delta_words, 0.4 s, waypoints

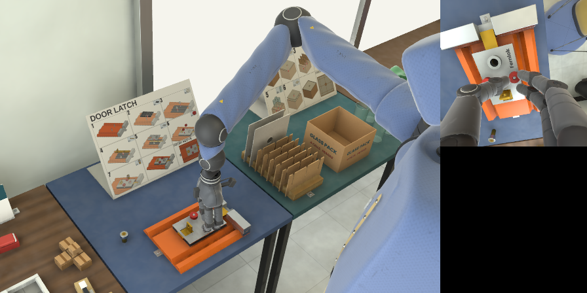R 45 1206 1089, 0 100 1, 37 0 -93, 13, tips 0 -19 176, 15 17 178, -15 17 178. Base. Camera 1283, 4 64 77, 100 -7 0

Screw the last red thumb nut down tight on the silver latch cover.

R left 2 near 1 ccw 44 close 2t500501501i500500500m500501500 B500500500
